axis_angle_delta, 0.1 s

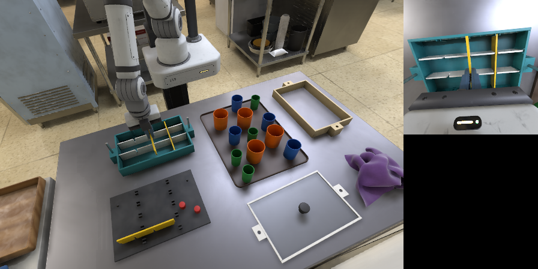R 440 -209 75, -6 0 -100, -1 100 0, 3. Base. Camera 990 -162 649, -62 17 -76, 35 93 -7

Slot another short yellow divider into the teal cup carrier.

position: 0.0 -0.1 -1.3; rotation: 0.05 1.00 -0.02 0.4; gripper: 0.0
base: 0.0 0.0 0.0
